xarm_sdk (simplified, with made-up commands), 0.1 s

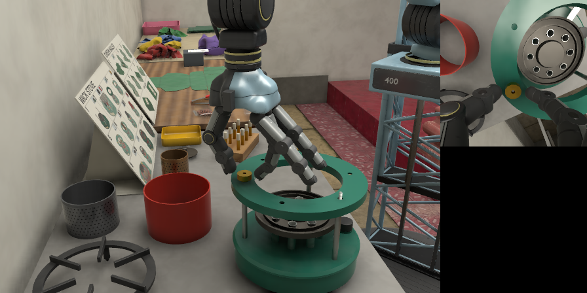R 772 -65 209, -1 1 -100, -29 96 1, 36, tips 0 -31 176, 30 125 157, 0 28 179, -30 124 157. Base. Camera 1301 381 540, -66 -64 -39, -68 73 -3
arm.set_servo_cartesian([772.2, -65.3, 209.2, 179.2, -0.2, -163.3])
arm.set_gripper_position(199)
arm.move_thumb(0.0, -30.6, 175.7)
arm.move_index(30.3, 124.5, 157.1)
arm.move_middle(0.0, 28.3, 178.5)
arm.move_ring(-30.3, 124.2, 157.0)
base.move(0.0, 0.0, 0.0)

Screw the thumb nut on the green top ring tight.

arm.set_servo_cartesian([772.2, -65.3, 205.0, 179.2, -0.2, -138.8])
arm.set_gripper_position(200)
arm.move_thumb(0.0, -30.2, 175.6)
arm.move_index(30.3, 125.1, 157.2)
arm.move_middle(0.0, 28.4, 178.5)
arm.move_ring(-30.3, 124.3, 157.0)
